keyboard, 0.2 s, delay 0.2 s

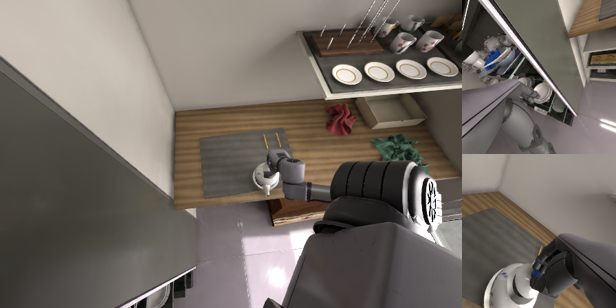R 181 773 333, 0 100 0, -11 0 99, 13, tips 15 32 124, 22 60 125, 5 60 125, -12 43 56, -28 40 51. L -116 878 -320, 8 100 -4, 86 -9 -51, 96, tips 15 12 123, 26 -105 124, 5 -106 125, -16 -106 122, -40 -102 103. Base. Head -60 63. Camera 988, 0 89 45, 100 0 0

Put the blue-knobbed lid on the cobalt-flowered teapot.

R> f10 s1 x13
